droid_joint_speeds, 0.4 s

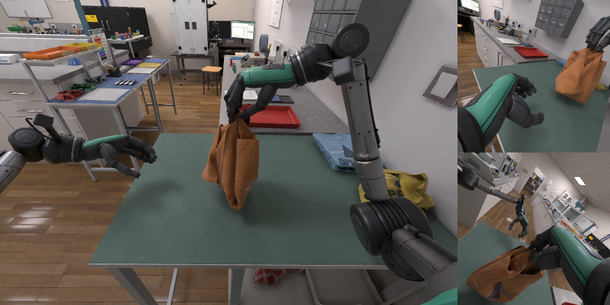R joints 51 28 -5 110 82 -96 -20, 478 -134 1150, 14 34 -93, 37 85 37, 0, tips 16 49 120, 23 59 126, 4 56 123, -12 53 121, -28 55 109. L joints 50 37 -32 81 107 -71 0, 536 99 1011, -42 -71 -57, -82 56 -9, 49, tips 15 -15 124, 21 -79 125, 4 -79 125, -12 -80 122, -28 -82 109. Torso joints 268. Base. Head -14 32. Camera 131 -22 1335, 77 -20 -61, -24 -97 2

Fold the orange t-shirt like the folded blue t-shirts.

[0.00, 0.00, 0.00, 0.00, 0.00, 0.00, 0.00, 1.00, 0.000, 0.000, 0.000, 0.000, 0.000, 0.000, 0.000, 0.000, 0.000, 0.000, 0.000, 0.000, 0.000, 0.000, 0.000, 0.00, 0.00, 0.00, 0.00, 0.00, 0.00, 0.00, 0.49, 0.000, 0.000, 0.000, 0.000, 0.000, 0.000, 0.000, 0.000, 0.000, 0.000, 0.000, 0.000, 0.000, 0.000, 0.000, 0.000, 0.000, 0.000, 0.000, 0.00, 0.00]
